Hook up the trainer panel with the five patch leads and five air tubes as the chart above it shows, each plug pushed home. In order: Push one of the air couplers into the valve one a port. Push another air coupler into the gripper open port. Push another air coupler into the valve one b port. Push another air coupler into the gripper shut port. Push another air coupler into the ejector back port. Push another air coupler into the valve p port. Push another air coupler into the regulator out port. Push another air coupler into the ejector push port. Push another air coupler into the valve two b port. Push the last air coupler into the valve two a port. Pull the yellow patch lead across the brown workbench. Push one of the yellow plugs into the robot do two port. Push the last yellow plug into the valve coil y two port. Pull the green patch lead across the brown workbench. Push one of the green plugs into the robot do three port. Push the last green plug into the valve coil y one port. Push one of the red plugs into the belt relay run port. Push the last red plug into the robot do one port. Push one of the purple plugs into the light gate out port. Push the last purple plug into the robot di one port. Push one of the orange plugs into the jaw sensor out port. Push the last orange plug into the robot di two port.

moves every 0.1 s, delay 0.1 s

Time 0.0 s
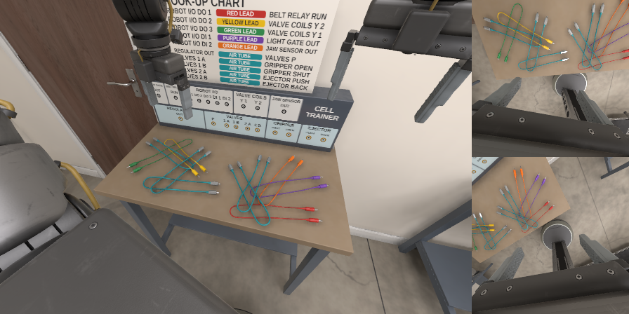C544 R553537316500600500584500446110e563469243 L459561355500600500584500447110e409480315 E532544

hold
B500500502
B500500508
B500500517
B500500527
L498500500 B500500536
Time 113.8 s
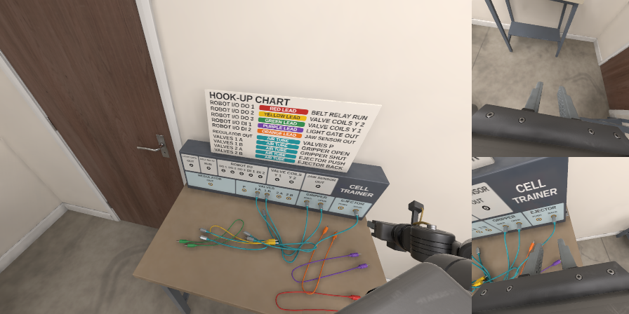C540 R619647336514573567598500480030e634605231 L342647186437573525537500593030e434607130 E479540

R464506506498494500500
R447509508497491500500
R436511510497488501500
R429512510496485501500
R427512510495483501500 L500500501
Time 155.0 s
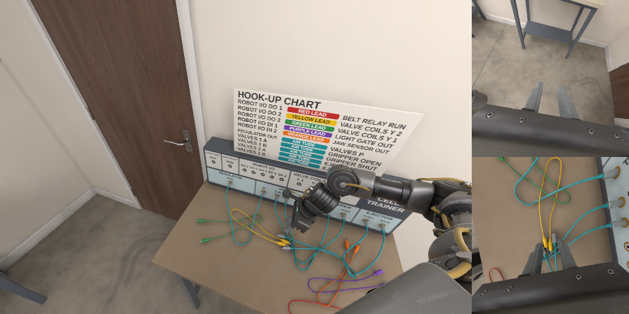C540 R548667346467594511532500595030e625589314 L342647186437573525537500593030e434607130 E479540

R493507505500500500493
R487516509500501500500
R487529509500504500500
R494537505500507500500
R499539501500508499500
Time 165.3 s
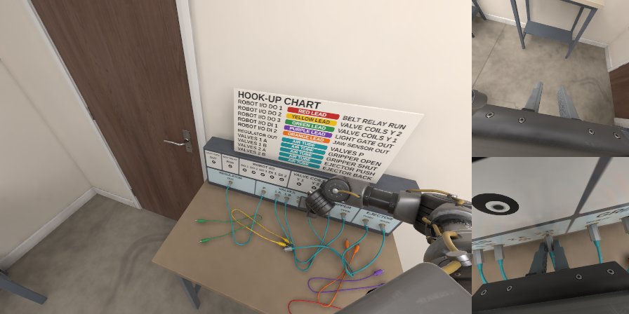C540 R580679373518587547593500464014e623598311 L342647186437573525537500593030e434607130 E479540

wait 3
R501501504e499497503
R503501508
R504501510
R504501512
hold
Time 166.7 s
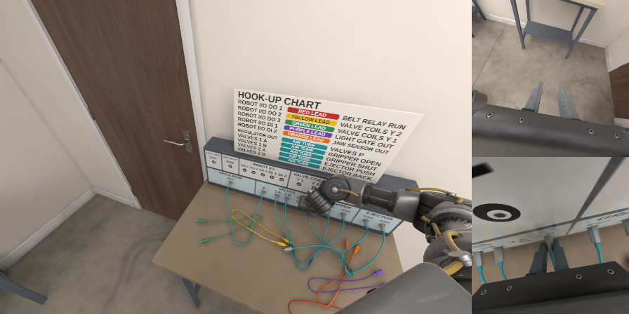C540 R581679374518587546593500464014e622597312 L342647186437573525537500593030e434607130 E479540

hold
hold
hold
R500501500500500500516
hold
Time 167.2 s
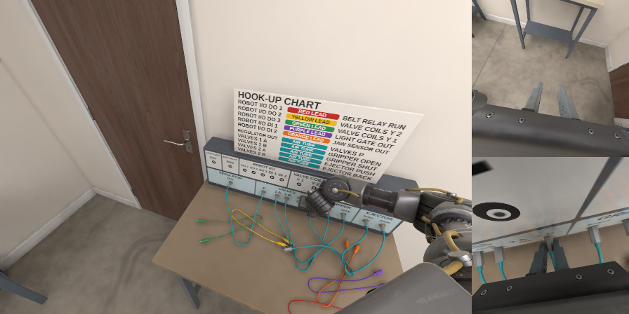C540 R581679374518587547593500464014e622597312 L342647186437573525537500593030e434607130 E479540

hold
hold
R499497499
R497485494500499500500
R494473488499496500500
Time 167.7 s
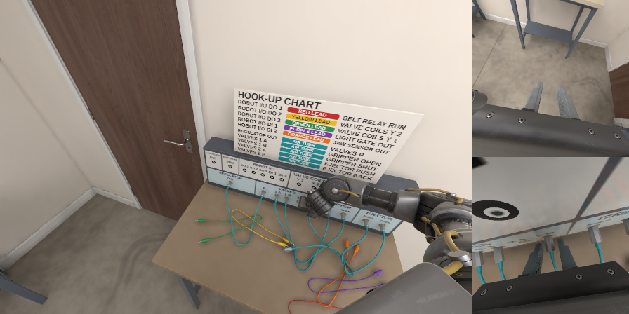C540 R581679373518587547593500464030e622597311 L342647186437573525537500593030e434607130 E479540

R489472484499485500500
R485479483498474500500
R483488480497466500500
R482493479496464500500
R482497478496463500500
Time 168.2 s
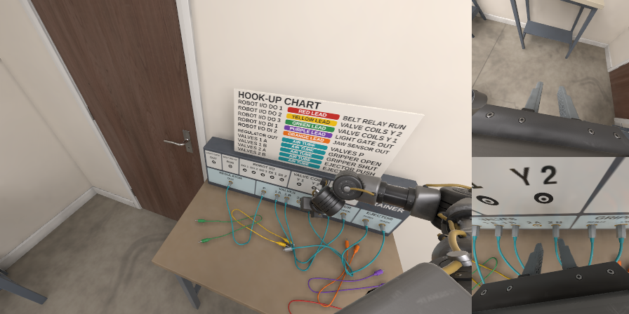C540 R576669367504588548600499492030e629590309 L342647186437573525537500593030e434607130 E479540

R481499478497463500500
R482499478497463500500
R483499478497463499500
R485499478497463499500
R485500478498463499500
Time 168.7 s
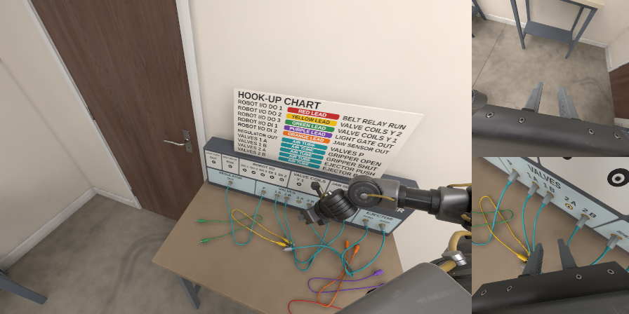C540 R567668356479590537586499550030e635583305 L342647186437573525537500593030e434607130 E479540

R485500478498463498500
R485499477498464498500
R485499476498464497500
R485500475498464497500
R484503473499465497500e490507511
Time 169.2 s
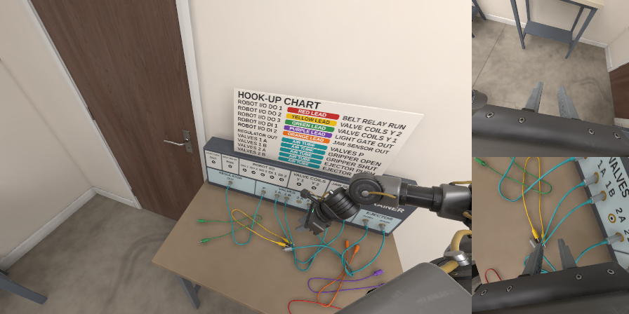C540 R560668345465592517543499590030e635582305 L342647186437573525537500593030e434607130 E479540

R485506474499467497500e489508512
R488513479499474498500
R492518486500482498500
R496515492500491499500
hold
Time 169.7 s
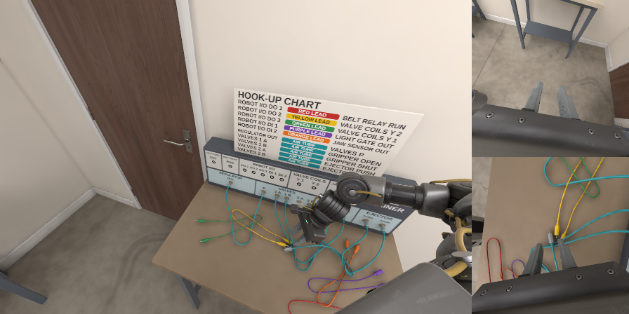C540 R554672335465594499496500600030e630586310 L342647186437573525537500593030e434607130 E479540

hold
hold
hold
R499513501500501500491
R497526501500502500500
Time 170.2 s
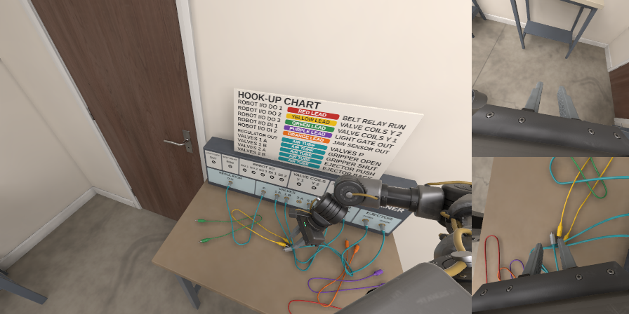C540 R553674334466594498493499600030e629588310 L342647186437573525537500593030e434607130 E479540

R497536500
R498535501500502500500
R500530500
R500523500
R500513499
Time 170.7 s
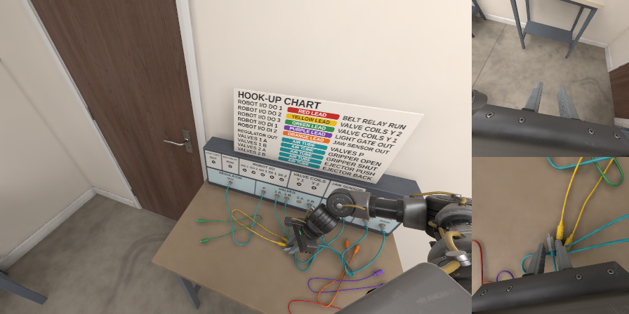C540 R552689334466594498495500600021e625596309 L342647186437573525537500593030e434607130 E479540

hold
hold
hold
R501502500499500500479
hold
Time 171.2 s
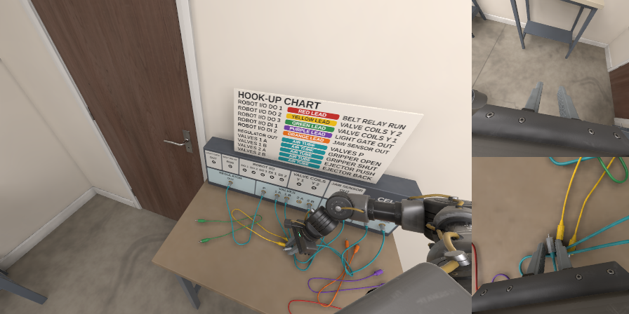C540 R552691334465594499496499600021e625597309 L342647186437573525537500593030e434607130 E479540

hold
hold
R500500499
R501488501500502499500
R501474504500505500500
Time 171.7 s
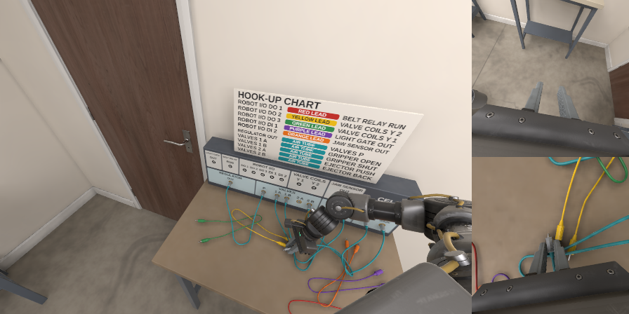C540 R552690334465594499496500600015e625597309 L342647186437573525537500593030e434607130 E479540

R501465508500514502500
R501467508500522504500
R501471508500528505500
R501474509501530505500
R502478511502531505500
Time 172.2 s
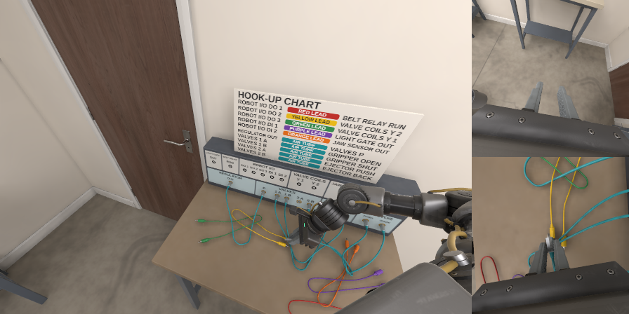C540 R553676338463592510526500597015e631590307 L342647186437573525537500593030e434607130 E479540

R503481513502531505500
R503484516503531504500
R504486517503530504500
R505489519504530504500
R507491520504531503500
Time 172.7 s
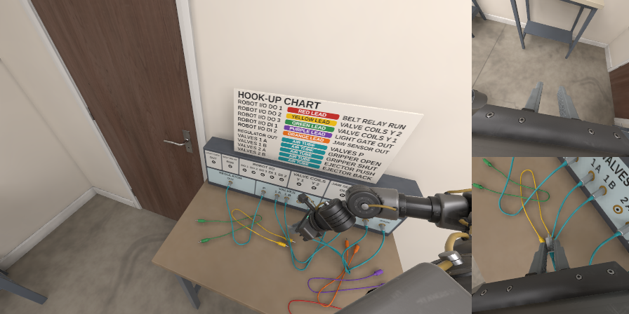C540 R555668344467589532569500572015e635585303 L342647186437573525537500593030e434607130 E479540

R507494521504531503500
R507496521504531502500
R508498522505530502500
R509499522505531501500
R510501522505531500500e479518516
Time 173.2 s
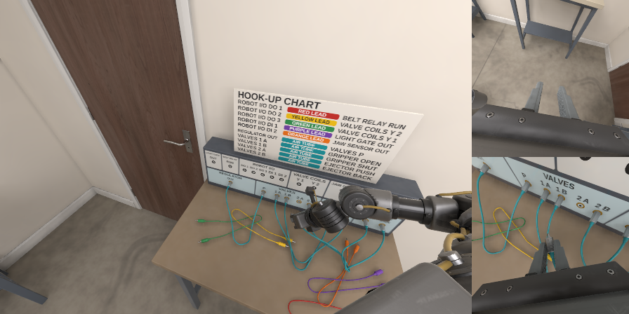C540 R558666354484585551596500529015e632590304 L342647186437573525537500593030e434607130 E479540

R509502522505531500500e472521521
R510504523505530500500e466524521
R510507524504530499500
R511514524504527499500
R510521522503522498500
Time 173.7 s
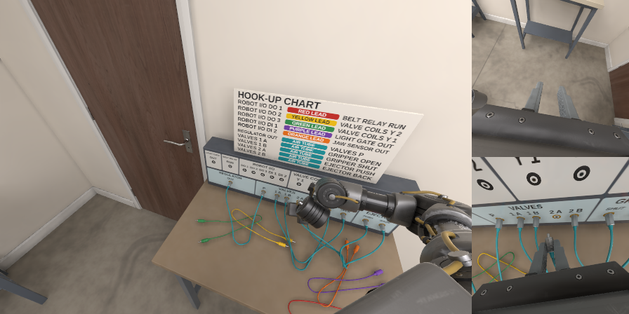C540 R563667365511580558598501480015e620600312 L342647186437573525537500593030e434607130 E479540

R509527517502514498500
R506525512
R504516507
hold
hold
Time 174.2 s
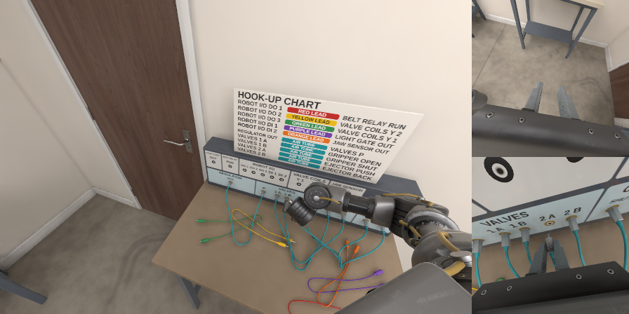C540 R566677372523578558593500464015e613605315 L342647186437573525537500593030e434607130 E479540

hold
hold
R505501504501500500500
R510501508502500500500
R511501510
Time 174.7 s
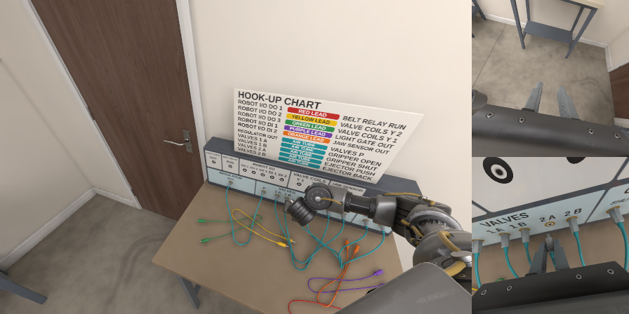C540 R567677373523578558593500464015e614604315 L342647186437573525537500593030e434607130 E479540

R507500509
R504499508
R503499508
R502500505
R501500503
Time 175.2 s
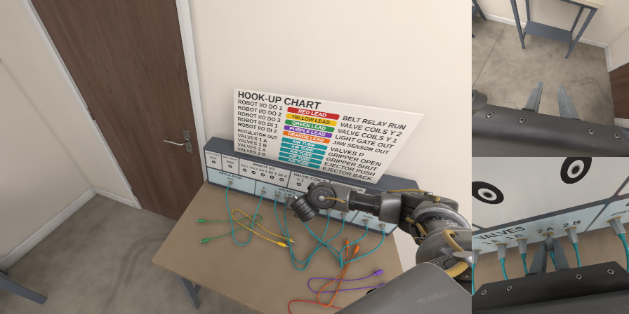C540 R570677377522578559593500464015e616601315 L342647186437573525537500593030e434607130 E479540

hold
hold
R502500506
R503500509
R504500511
R504500511
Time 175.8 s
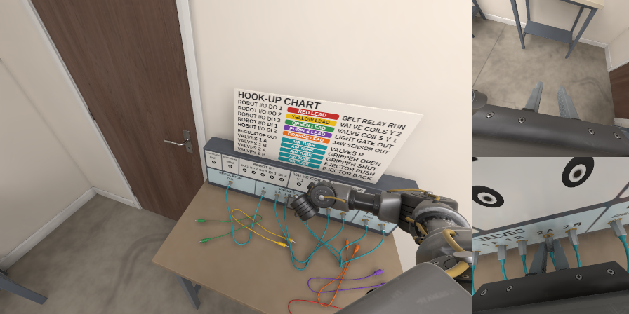C540 R570677378522578559594500465015e616601316 L342647186437573525537500593030e434607131 E479540

R504500510
hold
R501500503
R500500500
R500500499
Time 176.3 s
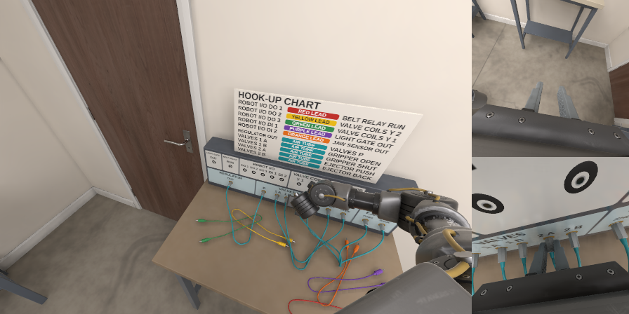C540 R571677379522578558593500464015e616601316 L342647186437573525537500593030e434607131 E479540

hold
hold
hold
hold
R499500499500500499515
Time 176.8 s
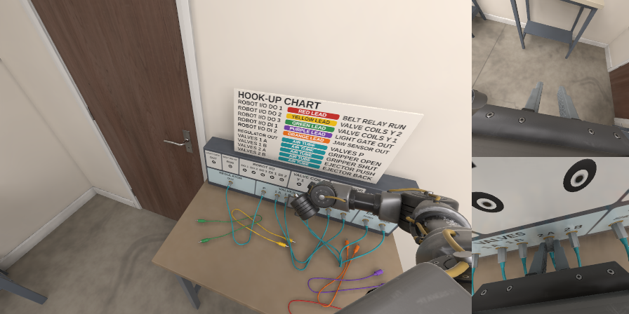C540 R571677378522578559593500464015e616601315 L342647186437573525537500593030e434607130 E479540

hold
R499500499500500500500
Re500497502
R499493497
R496481491
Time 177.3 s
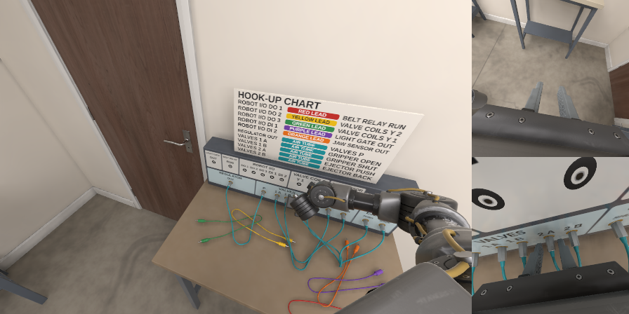C540 R570677378523578559593500464030e616601316 L342647186437573525537500593030e434607130 E479540

R486473491499495500500
R471473497497488501500
R458479505495480501500
R451488508493475501500
R450495508492472500500e488494515
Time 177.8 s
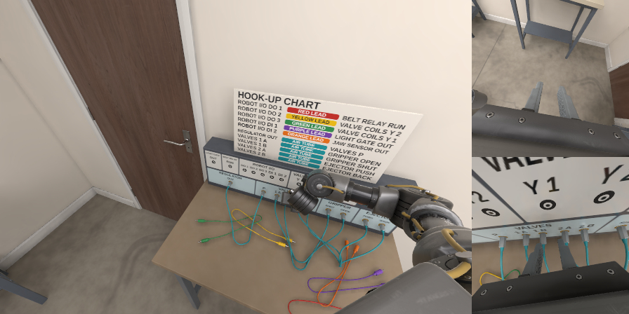C540 R559667377511580559598500481030e614601318 L342647186437573525537500593030e434607130 E479540

R451498505492470500500e487494514
R453498503492470500500e486495514
R454498501492469499500e483497515
R454498500492470498500
R455498500493470497500
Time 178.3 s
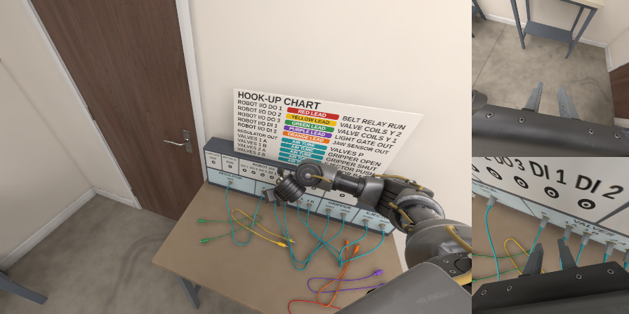C540 R536666378486587547595499530030e606599325 L342647186437573525537500593030e434607130 E479540

R455498501493471497500
R455498501494471496500
R455500501494474496500
R457503500495478496500
R465509500497483497500
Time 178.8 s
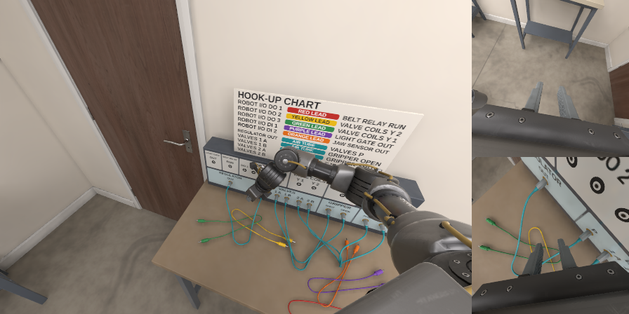C540 R515665379474593527572500569030e591598334 L342647186437573525537500593030e434607130 E479540

R477515500498489498500
R489516500499494499500
R497510500
hold
hold
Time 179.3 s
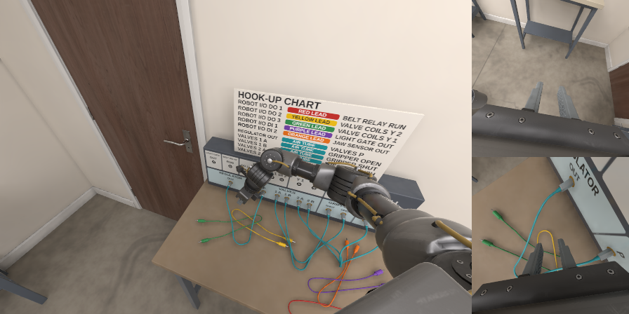C540 R506671379473594521561500579030e579599337 L342647186437573525537500593030e434607130 E479540

hold
hold
hold
R500516500500501500494
R500532501500503500500
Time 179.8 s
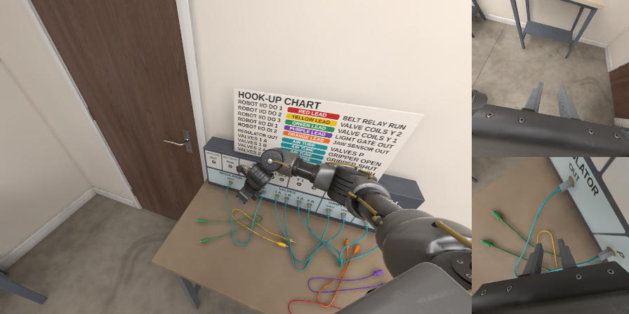C540 R507671379473594521561500579030e580599337 L342647186437573525537500593030e434607130 E479540

R500545500500504500500
R499544500500504500500
R500537499
R500527500
R500516500
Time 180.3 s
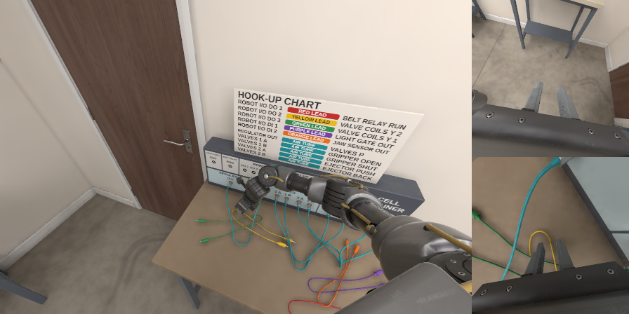C540 R506689379474594522565500576024e576607333 L342647186437573525537500593030e434607130 E479540

hold
hold
hold
R500500500500500500476
hold
hold
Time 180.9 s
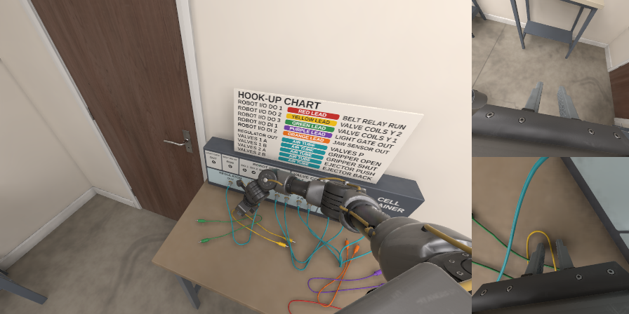C540 R506692379474594522565500576022e575609332 L342647186437573525537500593030e434607130 E479540

hold
R500497499e502496502
R496487495501500500500
R492475490501501501500
R487463485502502504500
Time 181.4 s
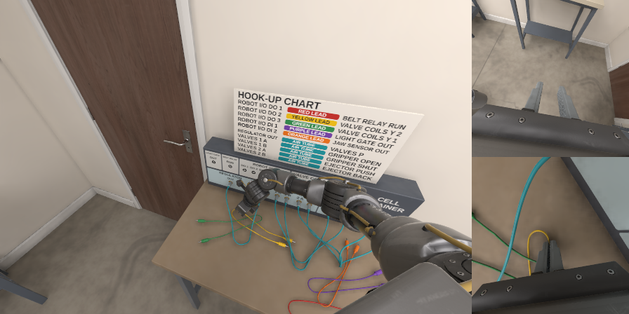C540 R506691378474594523565500576002e576608332 L342647186437573525537500593030e434607130 E479540

R485456481503503507500
R483454476505504509500
R483456472505504510500
R483458468505505511500e515499496
R483460465505505511500
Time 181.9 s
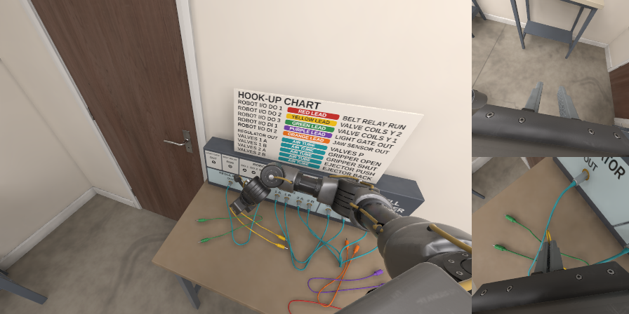C540 R499671369466589530569502572002e583606331 L342647186437573525537500593030e434607130 E479540

R485463462505506512500
R488468459505506512500
R495479455504506511500
R502490451503506511500
R507499447502506510500
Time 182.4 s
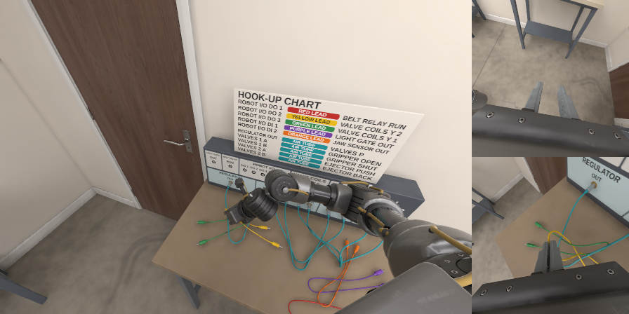C540 R493655351453578541575510566002e589609328 L342647186437573525537500593030e434607130 E479540

R509502448502506509500
R508502456501506506500
R508502466500505504500
R505500474500504503500e515537432
R504502476500503503500e506547407
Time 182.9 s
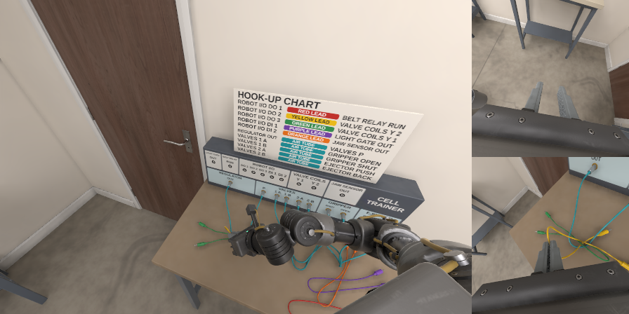C540 R496655329448572547579518559002e599623308 L342647186437573525537500593030e434607130 E479540

R510504476500504502500e494550382
R518509476499505501500e483542368
R526514475499506499500e478526368
R532520474498507498500e480509380
R537525471496507496500e487495399
